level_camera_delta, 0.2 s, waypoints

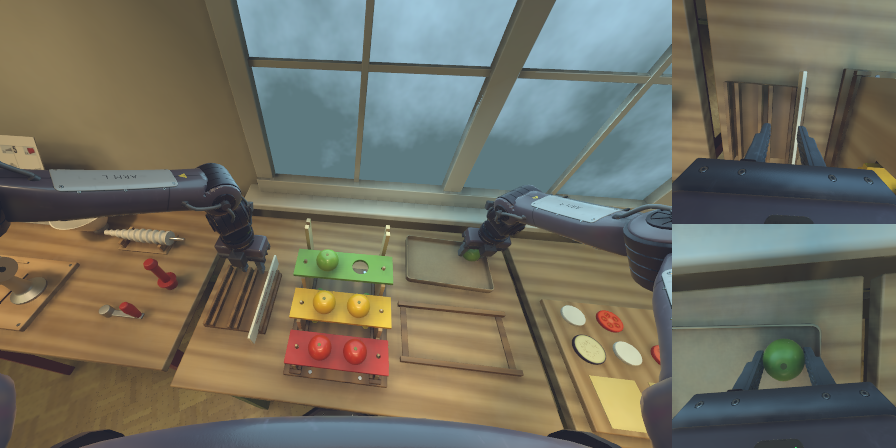R 428 698 460, 2 99 17, 99 0 -10, 53. L -219 606 353, 0 100 0, 99 0 -13, 36. Base. Head 0 50. Camera 727, 0 77 64, 100 0 0

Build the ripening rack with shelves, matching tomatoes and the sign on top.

R501500500500501500497 L500500500 B500500500 E500500
